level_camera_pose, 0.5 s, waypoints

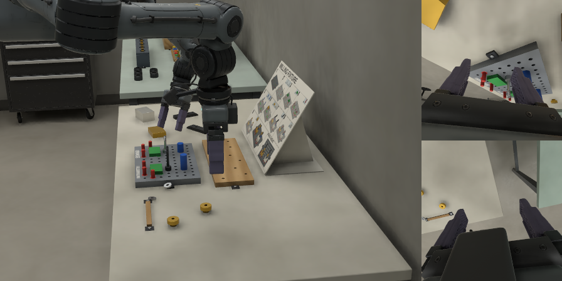R 0 486 1179, 0 100 0, 4 0 -100, 94. L -159 718 2047, -26 88 -40, 81 -3 -59, 71. Base. Camera 793, -1 35 93, 100 2 0
R500622545500600500504500400094 L460680762474588460581497441071 B500500500

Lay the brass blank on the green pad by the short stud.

L451686789495600497540499409094
